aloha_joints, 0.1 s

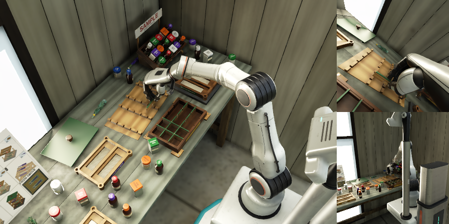R joints 23 22 101 37 32 -74, 699 -173 90, 7 1 -100, 99 12 7, 0, tips 22 58 176, 34 77 178, 9 77 177, -14 60 80, -31 59 73. Torso joints 447. Base. Camera 60 653 1288, 35 -52 -78, -83 -55 -1
[0.408, 0.383, 1.758, 0.643, 0.564, -1.285, 0.00, 0.022, 0.058, 0.176, 0.034, 0.077, 0.178, 0.009, 0.077, 0.177, -0.014, 0.060, 0.080, -0.031, 0.059, 0.073, 0.447, 0.000, 0.000, 0.000]

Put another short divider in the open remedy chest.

[0.406, 0.370, 1.749, 0.610, 0.582, -1.257, 0.00, 0.025, 0.087, 0.163, 0.030, 0.063, 0.172, 0.007, 0.062, 0.170, -0.014, 0.061, 0.080, -0.031, 0.060, 0.072, 0.447, 0.000, 0.000, 0.000]
